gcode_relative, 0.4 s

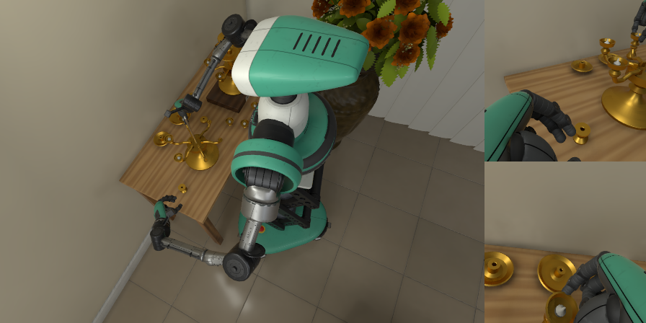R 493 -147 902, 11 11 -99, 72 -69 0, 23, tips 15 20 124, 15 72 125, 7 45 64, -10 41 58, -22 41 53. L 404 241 859, -27 -60 -75, -89 46 -5, 24, tips 14 -27 124, 24 -66 125, 7 -66 125, -10 -40 66, -22 -40 60. Base. Camera -61 537 2022, 18 -41 -89, -97 -23 -9

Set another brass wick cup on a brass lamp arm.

T1 G91 G1 X-0.2 Y0.3 Z-5.8 A0.0 B0.0 C0.0 S8.0
T2 G91 G1 X0.0 Y0.0 Z0.0 A0.0 B0.0 C0.0 S24.1
